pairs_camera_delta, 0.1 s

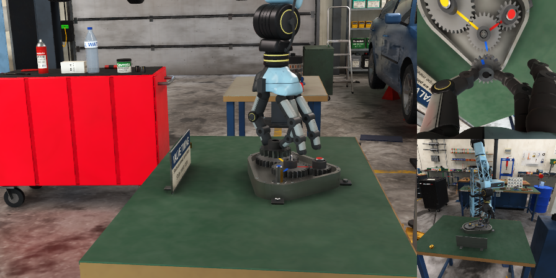R 163 -2 1292, 2 97 24, 73 15 -67, 28, tips 0 -27 175, 30 95 176, 0 24 178, -30 95 176. Camera 446, -3 -97 -24

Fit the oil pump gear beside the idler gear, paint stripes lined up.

position x=+7 y=+5 z=-5 rotation rx=+0.2 ry=+4.9 rz=+1.2 grip=-15 thumb thumb_x=+0 thumb_y=+28 thumb_z=-12 index index_x=+0 index_y=+0 index_z=+0 middle middle_x=+0 middle_y=-42 middle_z=-22 ring ring_x=+0 ring_y=+0 ring_z=+0
